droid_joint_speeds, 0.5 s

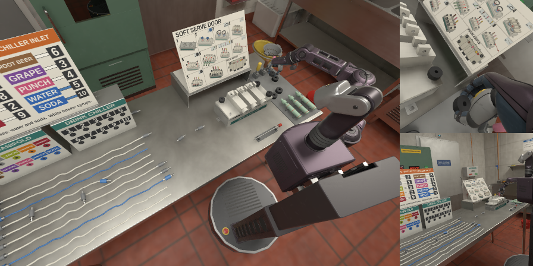R joints 94 56 -95 86 97 -52 -8, 580 -232 960, 1 -1 -100, 80 59 0, 24, tips 13 20 104, 20 57 105, 6 57 105, -9 35 47, -18 35 43. Torso joints 619. Base. Camera -108 435 1703, 48 -18 -86, -29 -96 4

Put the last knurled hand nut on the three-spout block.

[-0.01, 0.25, 0.07, 0.84, 0.03, -0.05, -0.07, 0.88, 0.000, 0.000, 0.000, 0.000, 0.000, 0.000, 0.000, 0.000, 0.000, 0.000, 0.000, 0.000, 0.000, 0.000, 0.000, 0.006, 0.000, 0.000, 0.000]
